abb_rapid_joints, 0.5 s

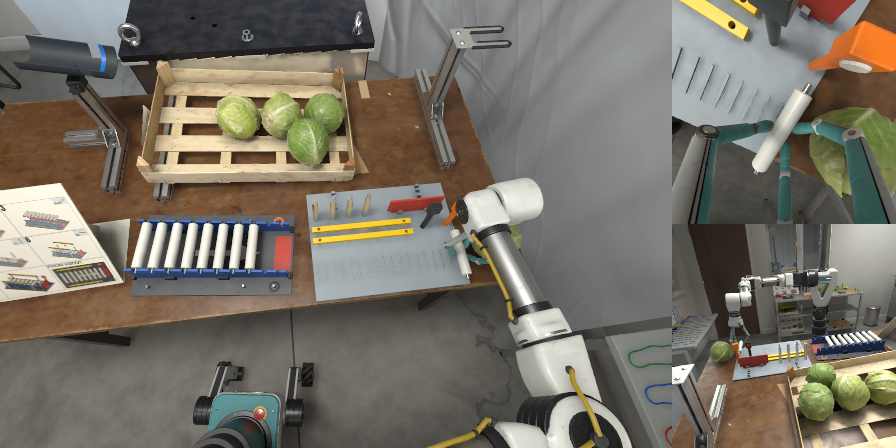R joints 107 80 -105 93 87 -84 95, 527 -622 59, 1 -7 -100, 14 -99 7, 26, tips 0 -23 199, 14 11 198, -14 11 198. Torso joints 253. Base. Camera 227 -263 868, 41 -2 -91, 3 -100 3
MoveAbsJ [106.6,80.3,-105.4,93.1,86.8,-83.8,94.6], vmax, fine, tool0;
g_MoveTo 26.1;
Set_thumb [0.0,-22.6,198.9];
Set_index [14.4,10.6,197.6];
Set_middle [-14.5,10.5,198.0];
Set_torso [253.3];
Set_base [0.0,0.0,0.0];

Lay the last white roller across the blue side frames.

MoveAbsJ [108.2,80.6,-103.8,93.2,87.3,-86.8,91.5], vmax, fine, tool0;
g_MoveTo 11.4;
Set_thumb [0.0,-15.0,197.0];
Set_index [11.1,6.2,196.1];
Set_middle [-11.5,6.3,196.5];
